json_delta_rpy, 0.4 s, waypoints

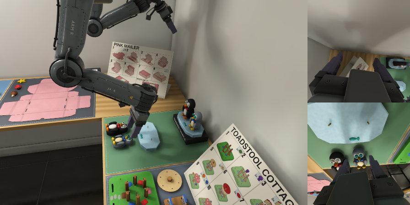R 138 -242 856, -33 -8 -94, 22 -98 0, 61. L 410 252 1180, 56 0 -83, 0 -100 0, 94. Base. Camera 107 -920 1514, 15 79 -59, 99 -15 5

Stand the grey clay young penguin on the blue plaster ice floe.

{"right": {"position": {"x": -17.3, "y": -3.9, "z": -57.3}, "rotation": {"roll": 0.0, "pitch": 0.0, "yaw": 0.5}}, "left": {"position": {"x": 0.0, "y": 0.0, "z": -0.1}}}
